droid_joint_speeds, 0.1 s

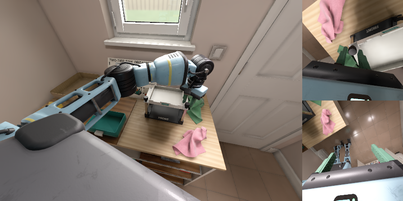R joints 149 59 -88 112 -55 113 -118, 350 -289 458, 1 1 -100, 0 -100 -1, 110. L joints 106 8 -83 64 -96 94 31, 579 37 197, 0 -1 -100, 40 92 -1, 33. Torso joints 462. Base. Head 27 44. Camera 151 38 583, 64 33 -70, 46 -89 0

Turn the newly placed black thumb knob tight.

[0.00, 0.00, 0.00, 0.00, 0.00, 0.00, 0.00, 0.00, -0.03, 0.01, 0.06, 0.02, -0.05, 0.03, 2.09, 0.70, 0.000, 0.000, 0.000, 0.00, 0.00, 0.00]
